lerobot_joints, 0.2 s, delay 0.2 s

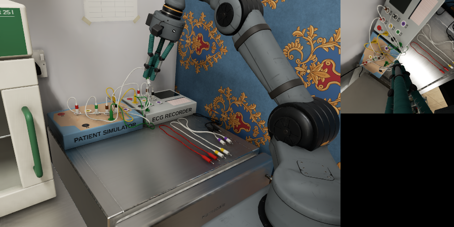R joints 51 -48 41 41 -20 104 -23, 663 -76 204, 22 22 -95, -17 -95 -26, 13. Torso joints 694. Camera -55 392 451, 72 -56 -41, -60 -80 5
{"j1.pos": 50.8, "j2.pos": -48.4, "j3.pos": 40.7, "j4.pos": 40.8, "j5.pos": -19.6, "j6.pos": 104.2, "j7.pos": -23.3, "grip.pos": 10, "t1.pos": 693.9}

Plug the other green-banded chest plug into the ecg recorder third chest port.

{"j1.pos": 68.9, "j2.pos": -59.7, "j3.pos": 51.4, "j4.pos": 37.4, "j5.pos": 0.5, "j6.pos": 80.1, "j7.pos": -31.7, "grip.pos": 0, "t1.pos": 694.1}
